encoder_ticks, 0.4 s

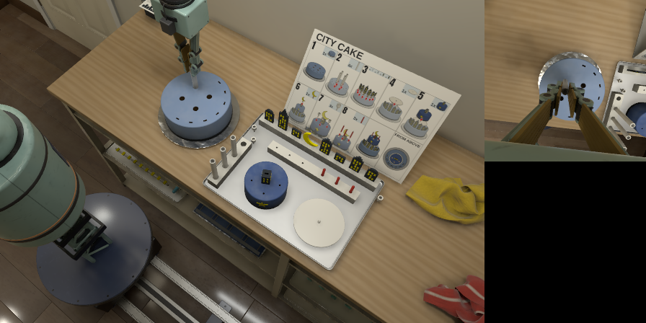R joints 23 32 130 0 19 -23, 554 -227 187, 0 0 -100, -1 -100 0, 15. Torso joints 220. Base. Camera 18 -824 1044, 37 30 -88, 58 -81 -3
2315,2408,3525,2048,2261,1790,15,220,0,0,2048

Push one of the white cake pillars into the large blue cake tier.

2315,2457,3535,2047,2200,1791,13,220,0,0,2048
